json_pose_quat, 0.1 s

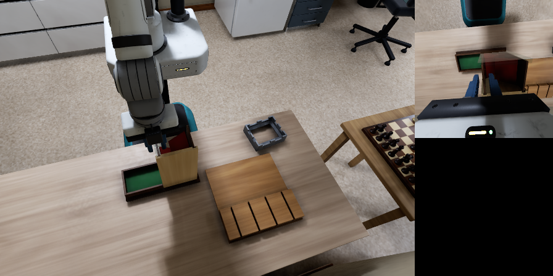R 498 -16 194, -1 0 -100, -4 100 0, 22. Base. Camera 818 1 709, -51 18 -84, 26 97 5
{"arm": {"position": [0.498, -0.016, 0.194], "rotation": [0.004, 0.022, -1.000, -0.001], "gripper": 0.022}, "base": [0.000, 0.000, 0.000]}

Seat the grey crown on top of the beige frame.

{"arm": {"position": [0.498, -0.016, 0.200]}}
